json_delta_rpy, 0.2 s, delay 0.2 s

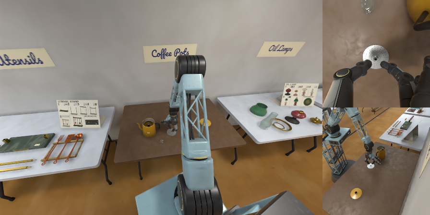R 611 -204 58, -1 0 -100, 97 24 -1, 23, tips 0 -24 176, 30 124 157, 0 22 178, -30 122 159. Camera 18 169 910, 70 -31 -64, -40 -92 0

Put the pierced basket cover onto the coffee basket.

{"arm": {"position": {"x": -0.3, "y": -0.9, "z": -13.4}}}
